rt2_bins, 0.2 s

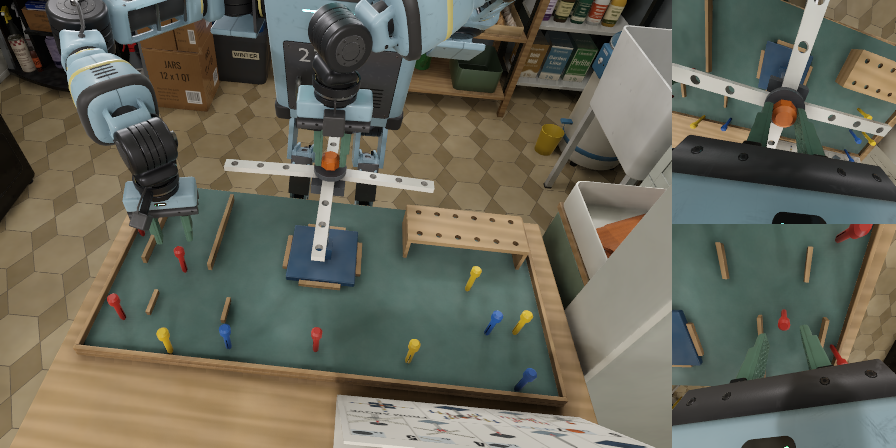R 543 -268 967, 0 0 -100, 26 -97 0, 42. L 469 6 1126, 0 0 -100, -6 100 0, 29. Base. Camera 1061 30 1630, -66 -1 -75, -8 99 7

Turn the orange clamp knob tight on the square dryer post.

0 128 128 128 128 128 128 158 129 128 128 128 128 98 208 128 128 128
